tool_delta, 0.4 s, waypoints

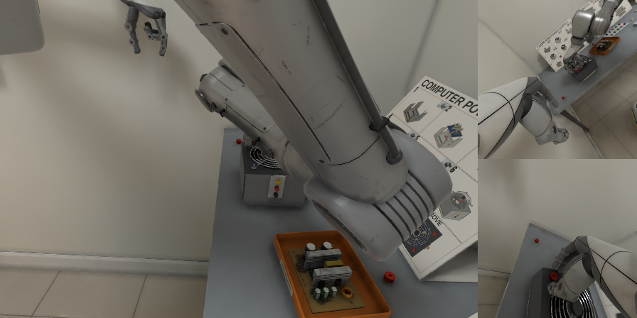R 53 327 671, 2 100 4, 38 -5 93, 29, tips 15 27 134, 25 73 135, 7 72 135, -11 44 70. L -226 166 832, 0 100 0, -100 0 9, 31, tips 13 -18 134, 16 -84 136, 7 -47 80, -11 -43 71. Base. Camera 438, 3 50 86, 100 -7 0

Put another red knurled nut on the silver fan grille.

R512522481500501483499t500501500i500500500m500500500r500500501 L500499500500500500499t500500500i500500500m500500500r500500499 B500500500
